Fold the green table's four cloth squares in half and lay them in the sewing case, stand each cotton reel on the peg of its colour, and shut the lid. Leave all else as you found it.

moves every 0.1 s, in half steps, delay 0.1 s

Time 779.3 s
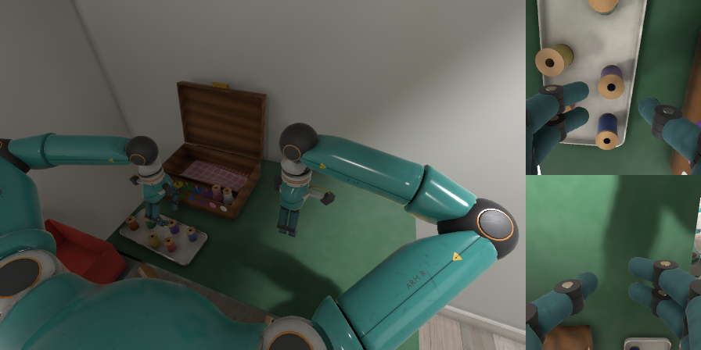C543 R518631348500600500462500407024t500479646i512520646m488520647e580584309 L429655375500600500538500592040t500529646i512472647m488472646e355593366

L499528502
L500528500
L500530500
L500530500
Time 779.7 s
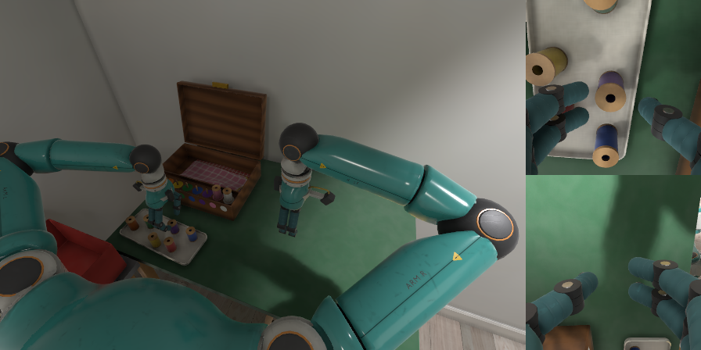C543 R518631348500600500462500407024t500479646i512520646m488520647e580584309 L429662375500600500538500592040t500529646i512472647m488472646e355596367

L500524500
L500516500
L500508500e500498500
Le503492499
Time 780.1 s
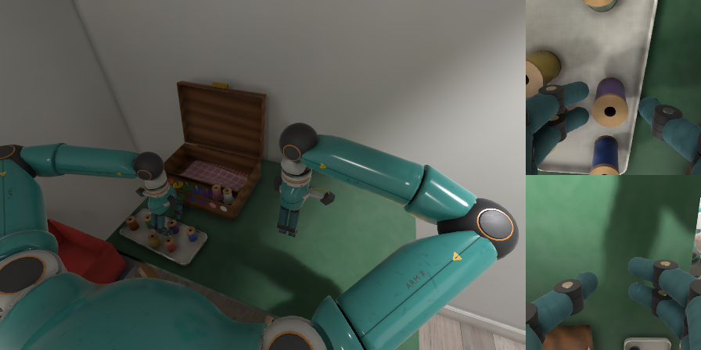C543 R518631348500600500462500407024t500479646i512520646m488520647e580585309 L428667375500600500538500592040t500529646i512472647m488472646e355598368

hold
hold
Lt500495499i500505499m500504500
Lt500494499i500506499m500505500
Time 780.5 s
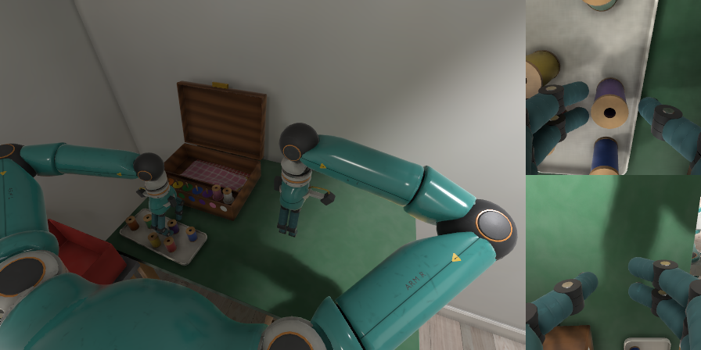C543 R518631348500600500462500407024t500479646i512520646m488520647e580585309 L429667375500600500538500592040t500529646i512472647m488472646e356597367

Lt500495500
Lt500496500i500504500m500504500
Lt500496500i500504500m500504500
Lt500495500i500504500m500504500
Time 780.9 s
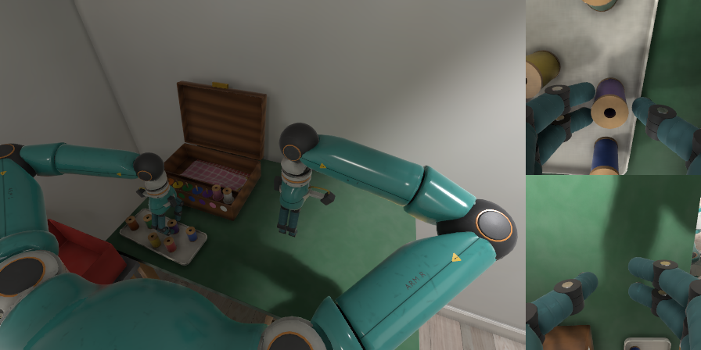C543 R518631348500600500462500407024t500479646i512520646m488520647e580585309 L429667375500600500538500592029t500524645i512478646m488477646e356597367

Lt500496500i500504500m500504500
Lt500496500i500504500m500504500
Lt500501500i500499500m500505500
Lt500497499i500501499m500501499
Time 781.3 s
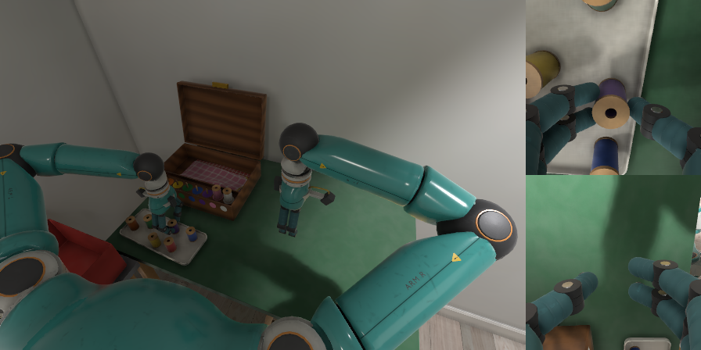C543 R518631348500600500462500407024t500479646i512520646m488520647e580585309 L429667375500600500538500592021t500519646i512482647m488481647e356597367

Lt500492497i500505498m500504498
Lt500489496i500507498m500505498
Lt500491497
Lm500506498
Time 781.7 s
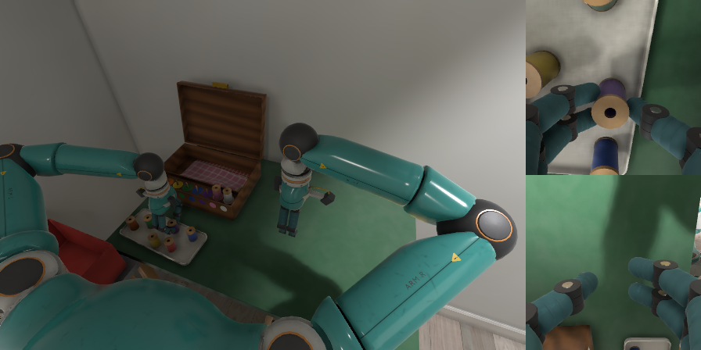C543 R518631348500600500462500407024t500479646i512520646m488520647e580585309 L429667375500600500538500592019t500518645i512481646m488482646e356597367

Li500507498
hold
Li500508498
Lt500492497m500507498
